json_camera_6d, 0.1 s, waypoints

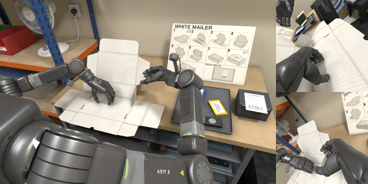R 29 -63 799, -88 23 41, 21 -58 79, 52, tips 15 13 124, 21 80 125, 4 81 125, -13 81 122, -27 83 109. L -174 49 930, 8 78 63, -97 -10 24, 48, tips 16 -13 124, 21 -76 125, 4 -77 125, -12 -78 121, -27 -80 109. Base. Camera 1470, -7 -78 -62
{"right": {"position": [0.029, -0.063, 0.799], "rotation": [-0.423, -0.779, -0.463, 0.212, -0.582, 0.785], "gripper": 0.052, "thumb": [0.015, 0.013, 0.124], "index": [0.021, 0.080, 0.125], "middle": [0.004, 0.081, 0.125], "ring": [-0.013, 0.081, 0.122], "little": [-0.027, 0.083, 0.109]}, "left": {"position": [-0.174, 0.049, 0.930], "rotation": [-0.243, 0.623, -0.744, -0.967, -0.095, 0.236], "gripper": 0.048, "thumb": [0.016, -0.013, 0.124], "index": [0.021, -0.076, 0.125], "middle": [0.004, -0.077, 0.125], "ring": [-0.012, -0.078, 0.121], "little": [-0.027, -0.080, 0.109]}, "base": [0.000, 0.000, 0.000]}

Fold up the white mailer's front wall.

{"right": {"position": [0.025, -0.058, 0.799], "rotation": [-0.454, -0.769, -0.450, 0.222, -0.586, 0.779], "gripper": 0.049, "thumb": [0.015, 0.016, 0.124], "index": [0.021, 0.079, 0.125], "middle": [0.004, 0.080, 0.125], "ring": [-0.012, 0.081, 0.122], "little": [-0.027, 0.082, 0.109]}, "left": {"position": [-0.175, 0.064, 0.940], "rotation": [-0.240, 0.621, -0.746, -0.968, -0.093, 0.234], "gripper": 0.046, "thumb": [0.014, -0.019, 0.124], "index": [0.021, -0.079, 0.125], "middle": [0.004, -0.077, 0.125], "ring": [-0.013, -0.079, 0.121], "little": [-0.027, -0.081, 0.109]}, "base": [0.000, 0.000, 0.000]}
